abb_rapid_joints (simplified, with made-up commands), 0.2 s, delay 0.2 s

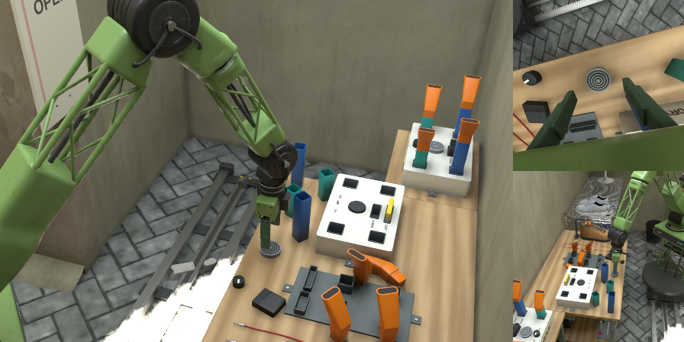R joints -7 39 112 0 28 51, 790 85 62, 0 0 -100, 71 71 0, 80. Torso joints 563. Base. Camera 239 -874 1049, 38 72 -58, 89 -46 1
MoveAbsJ [-6.6,39.5,112.1,0.3,28.4,51.4], v10, fine, tool0;
g_MoveTo 80.0;
Set_torso [562.8];
Set_base [0.0,0.0,0.0];

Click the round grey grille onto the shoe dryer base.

MoveAbsJ [-6.5,40.2,112.2,0.3,27.6,51.4], v50, fine, tool0;
g_MoveTo 73.0;
